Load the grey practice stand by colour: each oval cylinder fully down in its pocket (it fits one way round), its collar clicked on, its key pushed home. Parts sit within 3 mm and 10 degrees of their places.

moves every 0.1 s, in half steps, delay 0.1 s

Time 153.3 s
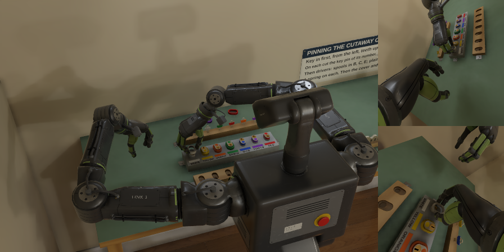C539 R489785568501600500405501470024t513527625i524566625m506566625r490543556l478542551e585727563 L448762545501600499439500421050t515485625i524421625m506420626r490460566l479461559e427730456

hold
hold
R503506497499502502500
R503512497499504504500
R505516497e502502501
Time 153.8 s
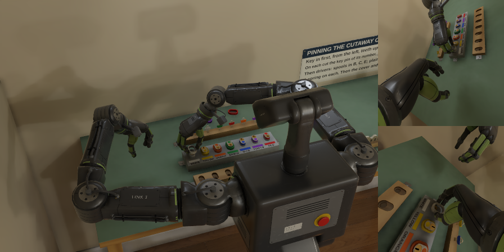C539 R490786567500600500404500470024t514527625i524566625m506566625r490543556l478542551e586728563 L448762545501600499439500421050t515485625i524421625m506420626r490460566l479461559e427730456

R504514499e494504500
R502514501
R504518501
hold
hold
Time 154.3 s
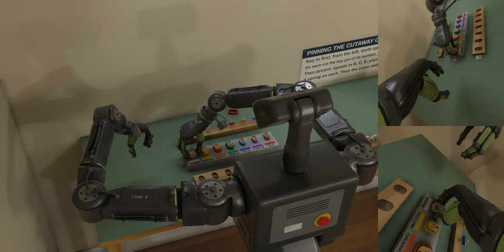C539 R490791567499600500404499471024t513527624i524566625m506566625r490543556l478542551e586729563 L448762546501600499439500421050t515485625i524421625m506420626r490460566l479461559e426730456

hold
Rt502511498i499495499m500493498
Rt501504499i500498499m500498499
Rt500499500i500501500m500501500
Rt500497500i500503500m500503500
